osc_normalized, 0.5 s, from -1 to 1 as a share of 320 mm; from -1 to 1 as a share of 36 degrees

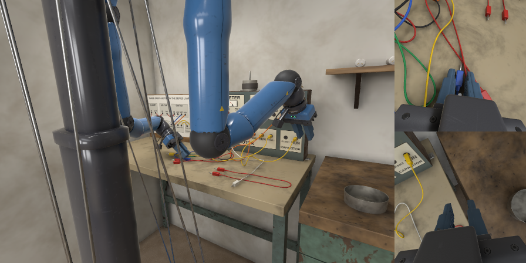R 458 -345 177, 54 -16 -83, -29 -96 0, 27. L 419 180 32, 9 -73 -68, -99 -12 0, 20. Base. Camera -365 -493 373, 78 59 -22, 60 -80 -5

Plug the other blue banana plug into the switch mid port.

[0.000, 0.000, 0.000, 0.000, 0.000, 0.000, 0.43, 0.000, -0.008, -0.029, -0.006, -0.010, 0.000, 1.00, 0.000, 0.000, 0.000]
